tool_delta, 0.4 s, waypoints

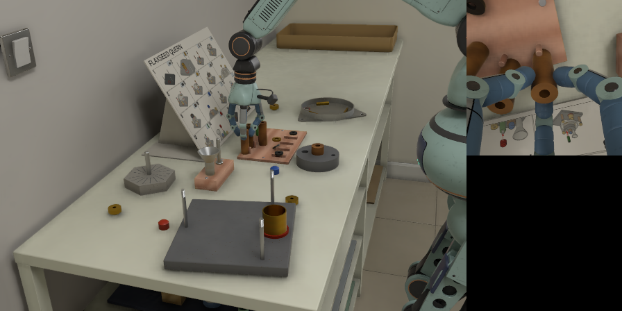R 4 576 1422, -5 100 -1, -91 -5 -41, 20, tips 0 -18 147, 15 9 147, -16 9 147. Base. Camera 647, -2 41 91, 100 5 0

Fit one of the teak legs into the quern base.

R500500500500500499483t500507497i491494495m509495495 B500500500
